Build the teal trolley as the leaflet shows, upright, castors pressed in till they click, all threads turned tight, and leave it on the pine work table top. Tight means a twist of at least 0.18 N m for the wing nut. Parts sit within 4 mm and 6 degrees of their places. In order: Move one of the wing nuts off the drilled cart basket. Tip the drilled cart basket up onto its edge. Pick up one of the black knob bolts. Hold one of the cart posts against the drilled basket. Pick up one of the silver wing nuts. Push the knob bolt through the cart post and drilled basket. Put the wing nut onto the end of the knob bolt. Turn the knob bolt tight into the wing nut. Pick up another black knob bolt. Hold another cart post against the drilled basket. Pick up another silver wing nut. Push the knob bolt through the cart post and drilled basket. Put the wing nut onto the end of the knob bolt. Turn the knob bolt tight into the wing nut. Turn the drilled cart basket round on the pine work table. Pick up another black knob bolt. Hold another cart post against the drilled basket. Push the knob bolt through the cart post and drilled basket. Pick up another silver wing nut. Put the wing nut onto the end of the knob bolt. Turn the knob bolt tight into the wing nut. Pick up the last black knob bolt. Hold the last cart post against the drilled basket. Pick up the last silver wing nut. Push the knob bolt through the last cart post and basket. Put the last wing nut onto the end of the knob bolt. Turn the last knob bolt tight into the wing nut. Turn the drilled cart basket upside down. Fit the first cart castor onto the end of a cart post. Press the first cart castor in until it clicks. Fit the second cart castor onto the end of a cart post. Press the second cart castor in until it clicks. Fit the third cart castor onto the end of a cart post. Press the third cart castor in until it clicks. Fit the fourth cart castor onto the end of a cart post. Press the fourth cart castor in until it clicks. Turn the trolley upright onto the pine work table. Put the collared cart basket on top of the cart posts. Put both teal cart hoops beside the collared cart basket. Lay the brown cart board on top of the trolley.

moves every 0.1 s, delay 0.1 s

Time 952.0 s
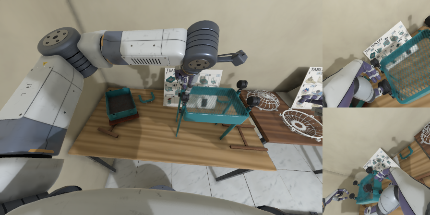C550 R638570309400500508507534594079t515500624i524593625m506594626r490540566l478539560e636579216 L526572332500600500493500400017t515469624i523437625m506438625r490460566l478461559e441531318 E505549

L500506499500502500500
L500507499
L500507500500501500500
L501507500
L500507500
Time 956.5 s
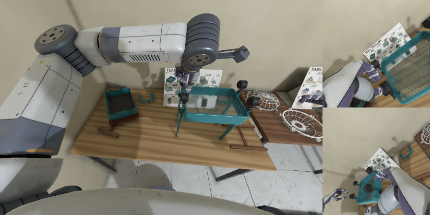C550 R638570309400500508507534594079t515500624i524593625m506594626r490540566l478539560e636579216 L526568332500600500490500400017t515469625i523437625m506438625r491460565l478461559e441530317 E505549

L500483500e499479493
L500487500e499483494
L500493500
hold
hold
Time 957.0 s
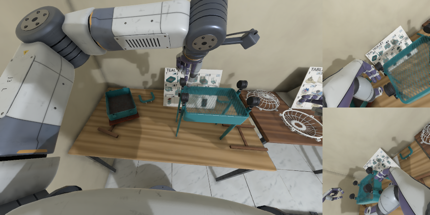C550 R638570309400500508507534594079t515500624i524593625m506594626r490540566l478539560e636579217 L526561332500600500490500400017t515469625i523437625m506438625r491460565l478461559e441522315 E505549

hold
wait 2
R498500501 B500499500
R497500501 B500497500
R496501500 B500496500
R495501500 B500494500
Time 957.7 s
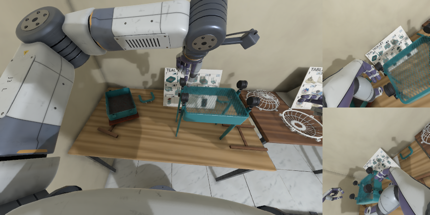C550 R637570309400500508507534594079t515500624i524593625m506594626r490540566l478539560e637579216 L526561332500600500490500400017t515469625i523437625m506438625r491460565l478461559e441522315 E505549

R493500500 B500493500
R492500501 B500492500
R491500501 B500491500
R490500501 B500490500
R489501501 B500489500
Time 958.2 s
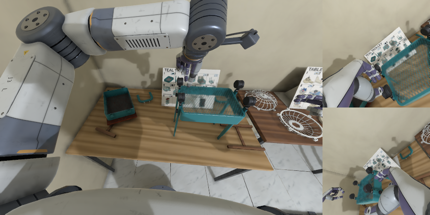C550 R632570309400500508507534594079t515500624i524593625m506594626r490540566l478539560e636582214 L526561332500600500490500400017t515469625i523437625m506438625r491460565l478461559e441522315 E505549

R488501501 B500487500
R487500501 B500486500
R486500501 B500486500
R485500501 B500486500
R484500501 B500485500
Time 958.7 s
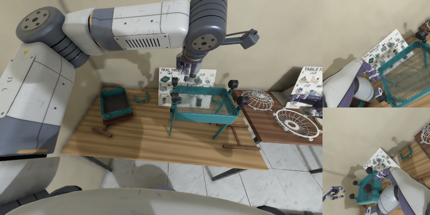C550 R625570310400500508507534594079t515500624i524593625m506594626r490540566l478539560e634585212 L526561332500600500490500400017t515469625i523437625m506438625r491460565l478461559e441522315 E505549

R483500501e498502494 B500484500
R484500501 B500484500
R484500501 B500484500
R483500501 B500483500
R483500501 B500483500
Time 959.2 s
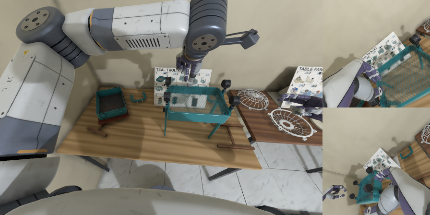C550 R616570311400500508507534594079t515500624i524593625m506594626r490540566l478539560e633587210 L526561332500600500490500400017t515469625i523437625m506438625r491460565l478461559e441522315 E505549

R484500501 B500484500
R484500502 B500484500
R484500502 B500484501
R484500501 B500485501
R485500501 B500486500
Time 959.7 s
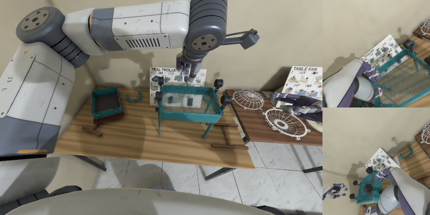C550 R608570311400500508507534594079t515500624i524593625m506594626r490540566l478539560e631589209 L526561332500600500490500400017t515469625i523437625m506438625r491460565l478461559e440522315 E505549

R485500501 B500486499
R486500501e500499497 B500486500
R488501501e500498497 B500487500
R489500501 B500489500
R489500500 B500490500
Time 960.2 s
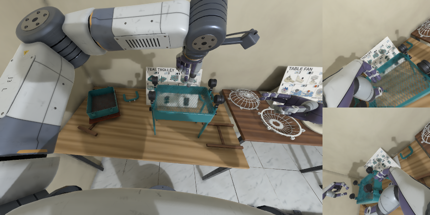C550 R599570312400500508507534594079t515500624i524593625m506594626r490540566l478539560e631589208 L526561332500600500490500400017t515469625i523437625m506438625r491460565l478461559e441522315 E505549

R489500501 B500491500
R491500501 B501492500
R493500500 B500493500
R495500501 B499494500
R496499499 B501496500
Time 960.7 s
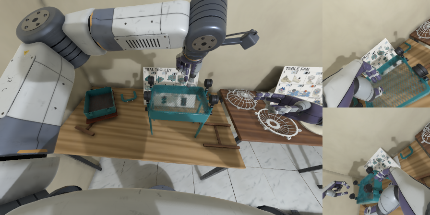C550 R595570312400500508507534594079t515500624i524593625m506594626r490540566l478539560e630590207 L526562332500600500490500400017t515469625i523437625m506438625r491460565l478461559e440522315 E505549

R497500500 B501497500
hold
hold
R500499499
hold
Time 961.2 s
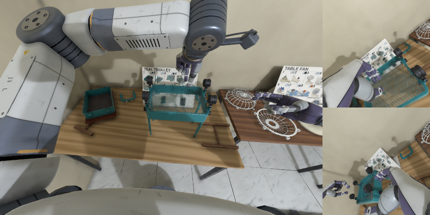C550 R594570312400500508507534594079t515500624i524593625m506594626r490540566l478539560e630590207 L526562332500600500490500400017t515469625i523437625m506438625r491460565l478461559e440522315 E505549

L500500500
hold
hold
hold
R499501501502500500500t500502500 L497500500498502500500t500507500i500493500m500493500
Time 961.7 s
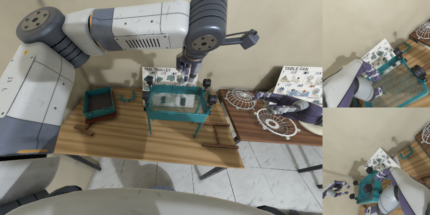C550 R594570312400500508507534594079t515500624i524593625m506594626r490540566l478539560e630590207 L526562332500600500490500400017t515469625i523437625m506438625r491460565l478461559e440522315 E505549

R498503504505500500500t500507501i500497501m500497500r500500499l501500499 L492499502496504500500t500519500i500481500m500481500
R497506507509500499500t500501500i500501500m500500499r500501500l501500500 L485499504494506499500t500528500i500474501m500472500
R496508509513500499500i500499500m500499500r500500501 L480499504491509498500i500478500
R495510510515500499500r500500501 L477499505489512497500
R494511511516500499500 L476499505489513497500
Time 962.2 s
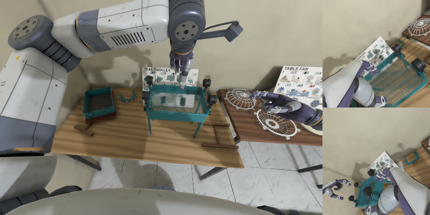C550 R592573316400500508507516598076t515501624i524592626m506592625r490540566l479539560e626598211 L518561333502599487476487404074t515497625i524409626m506409625r491460565l478461559e429528315 E505549

R494511511517501498500 L477500504490514496500
R494510510517501498500 L479501504491514494500
R493510510517500499500 L479502503492514493500
R493510510517500499500e482523516 L480502503493515493500
R492509509517500499500 L482503502494515492500
